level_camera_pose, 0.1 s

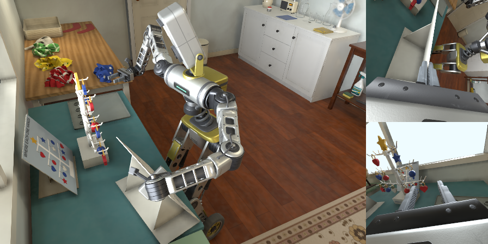R -417 765 1519, -70 0 -71, -71 -1 70, 52. L -95 768 713, -15 61 78, 68 -50 53, 3. Base. Camera 1026, 1 58 82, 100 -2 0
R396691630430500429429499570052 L476692428485561578568450553003 B500500500

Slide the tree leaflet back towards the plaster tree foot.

L473692433494560580574449544003
